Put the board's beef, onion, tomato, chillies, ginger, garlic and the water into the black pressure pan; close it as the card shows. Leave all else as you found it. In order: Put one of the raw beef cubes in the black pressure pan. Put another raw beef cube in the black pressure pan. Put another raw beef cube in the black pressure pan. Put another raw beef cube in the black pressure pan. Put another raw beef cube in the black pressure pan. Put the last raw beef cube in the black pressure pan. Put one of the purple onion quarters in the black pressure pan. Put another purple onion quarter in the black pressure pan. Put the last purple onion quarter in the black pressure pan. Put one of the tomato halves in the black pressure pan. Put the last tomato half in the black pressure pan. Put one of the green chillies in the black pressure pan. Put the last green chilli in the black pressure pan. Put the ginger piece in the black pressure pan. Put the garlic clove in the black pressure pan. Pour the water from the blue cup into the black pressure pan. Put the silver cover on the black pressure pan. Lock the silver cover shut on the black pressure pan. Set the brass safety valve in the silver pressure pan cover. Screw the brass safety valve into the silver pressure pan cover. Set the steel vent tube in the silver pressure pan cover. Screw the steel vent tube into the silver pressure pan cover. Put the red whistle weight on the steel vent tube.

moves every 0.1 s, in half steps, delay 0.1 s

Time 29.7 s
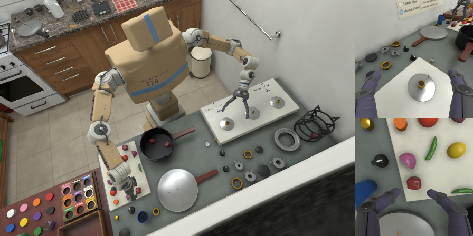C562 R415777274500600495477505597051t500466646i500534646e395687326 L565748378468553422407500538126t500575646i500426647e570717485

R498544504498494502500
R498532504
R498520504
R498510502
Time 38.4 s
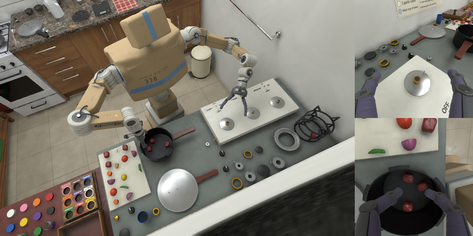C562 R425761343500600500475500597042t500470646i500529646e379669331 L563749382468553422407499537126t500575646i500426647e568718489

hold
hold
R498498500
hold
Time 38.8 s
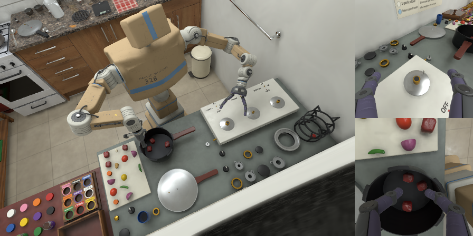C562 R425761343500600500475500597042t500470646i500529646e378669331 L563748383468553421407500537126t500575646i500426647e568718489

hold
R484498502500514500500t500498500i500502500
R470500500500530500500
R452500498500548500500
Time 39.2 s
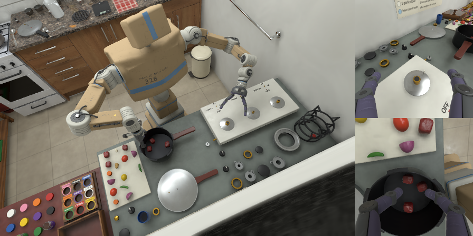C562 R422761343500600500486500599045t500469646i500530646e375669332 L563748383468553421407500537126t500575646i500426647e568718489

R438502498500562500500
R432502498500570500500
R432502498500572500500
R432502498500572500500
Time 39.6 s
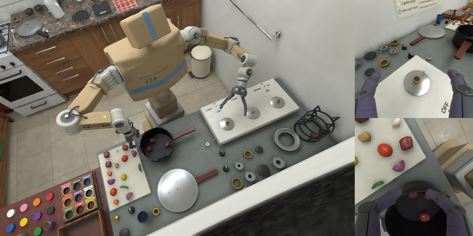C562 R408762342500600500536500593046t500468646i500531646e360673335 L563748383468553421407500537126t500575646i500426647e568718489

R434504500500570500500e432512528
R434510500500572500500
R436518500500572500500
R440530500500572502500
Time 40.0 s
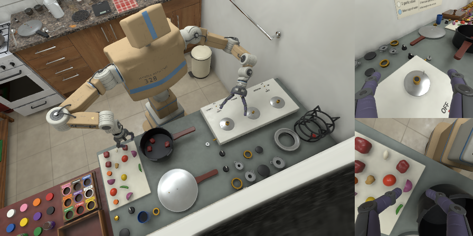C562 R394764342501600500579499562046t500468646i500531646e345677343 L563748383468553421407500537126t500575646i500426647e568717489

R448536500500568502500
R460528500500554500500
R470516502500542500500
R484506502498524500500
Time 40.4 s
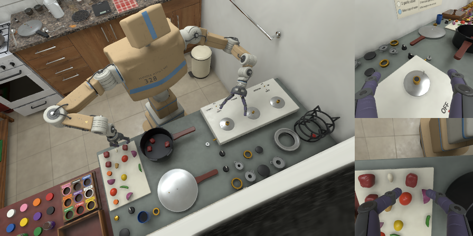C562 R385771342500600501597499524046t500468646i500531646e337682348 L563748383468553421407500537126t500575646i500426647e568717489

hold
hold
hold
hold
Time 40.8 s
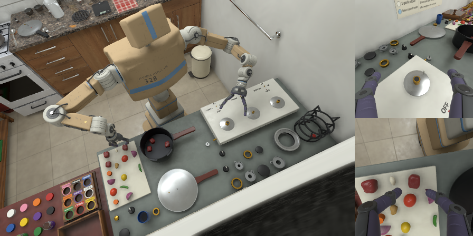C562 R385771342500600500598500520046t500468646i500531646e336682349 L563748383468553421407500537126t500575646i500426647e568717489

R498498502
hold
R500498500
R500498500
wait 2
R498508502500502500500
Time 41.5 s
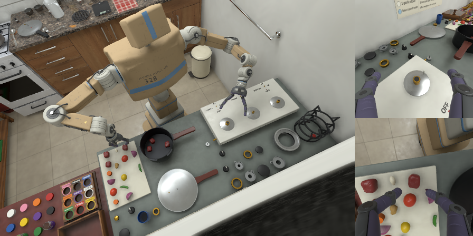C562 R385771341500600500598500521046t500468646i500531646e336682349 L563748383468553421407500537126t500575646i500426647e568717489

R498520502500506500500
R500534502500510500500
R500546504500512500500
R500550502
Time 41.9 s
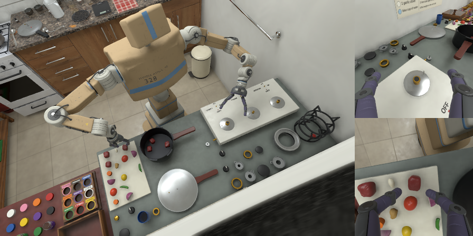C562 R385777342500600500599500515046t500468646i500531646e338684347 L563748383468553421407500537126t500575646i500426647e568717489

R498546502500502500500
R498532502e508516494
R500520502e504518498
R500510502
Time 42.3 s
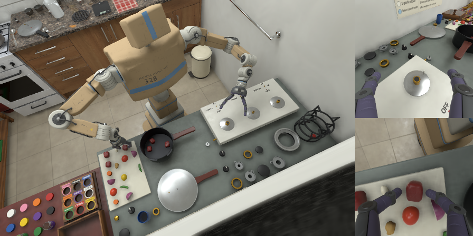C562 R385787342499600500599500513046t500468646i500531646e340688346 L563748383468553421407500537126t500575646i500426647e568718489

hold
hold
Rt500505500i500495500
hold
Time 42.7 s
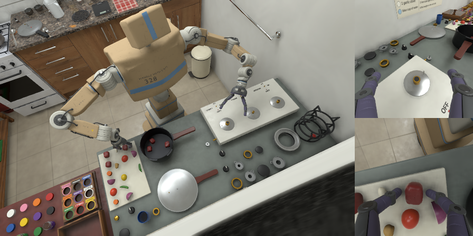C562 R385787342500600500599500513045t500469646i500530646e340688346 L563748383468553421407500537126t500575646i500426647e568718489

Ri500495500
Rt500505500i500495500
Ri500495500
Rt500504500i500495500
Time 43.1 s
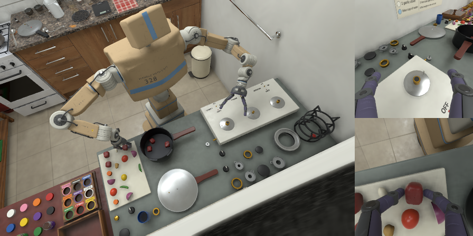C562 R385787342500600500599500513032t500475646i500524647e340688346 L563748383468553421407500537126t500575646i500426647e568718489

Rt500501500i500498500
Rt500504499i500493498
Rt500508497i500488496
Ri500487496
Rt500509497i500487496
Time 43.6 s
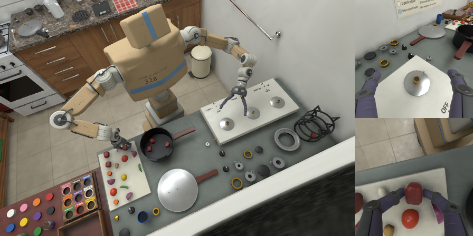C562 R385787342500600500599500513030t500477645i500523646e340688346 L563748383468553421407500537126t500575646i500426647e568718489

hold
hold
R498484502
R500466502
R504442502500502500500
